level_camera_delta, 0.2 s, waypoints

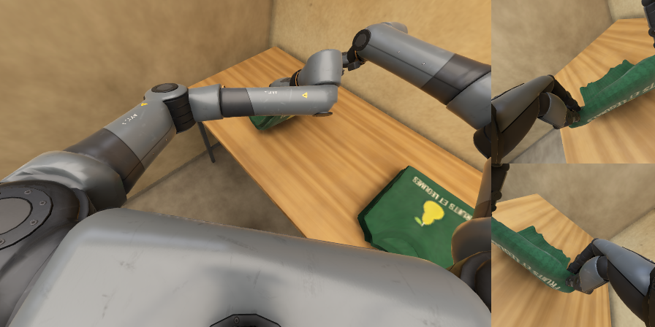R 292 421 572, -2 100 2, -58 -3 81, 2, tips 16 35 124, 24 53 126, 6 54 125, -13 50 122. L 125 420 456, -2 100 2, 59 3 -81, 0, tips 15 -37 124, 24 -51 125, 6 -52 125, -13 -47 121. Base. Head 9 62. Camera 621, 0 88 47, 100 0 0

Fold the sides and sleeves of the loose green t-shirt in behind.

R500490500501500500498t507541478i498472486m500488493r500498499 L500490500t507459477i498526486m500513493r500500500 B500500500 E500498
